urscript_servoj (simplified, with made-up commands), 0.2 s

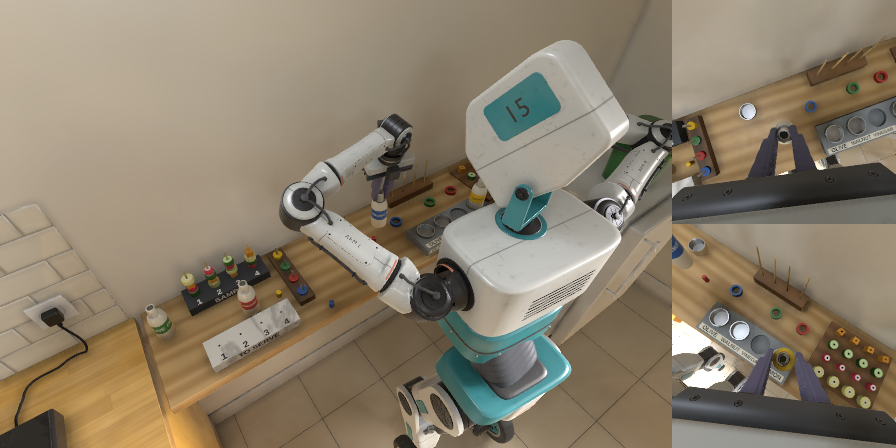R joints 132 72 -109 125 -75 80 -159, 412 -256 147, 32 19 -93, 53 -85 0, 39. L joints 121 35 -93 109 -75 90 -112, 441 113 180, 26 -2 -97, -10 -100 0, 22. Torso joints 360. Base. Camera -282 566 921, 65 -28 -71, -43 -90 -4
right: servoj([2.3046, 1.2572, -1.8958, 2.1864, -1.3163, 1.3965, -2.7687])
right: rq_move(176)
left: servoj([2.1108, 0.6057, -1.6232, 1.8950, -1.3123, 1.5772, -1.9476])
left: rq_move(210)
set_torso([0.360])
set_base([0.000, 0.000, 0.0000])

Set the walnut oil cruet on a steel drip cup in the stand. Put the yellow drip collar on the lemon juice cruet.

right: servoj([2.3052, 1.2581, -1.8950, 2.1864, -1.3148, 1.3962, -2.7693])
right: rq_move(255)
left: servoj([2.0948, 0.4678, -1.6063, 1.8543, -1.3110, 1.5434, -1.9264])
left: rq_move(255)
set_base([0.000, 0.000, 0.0001])
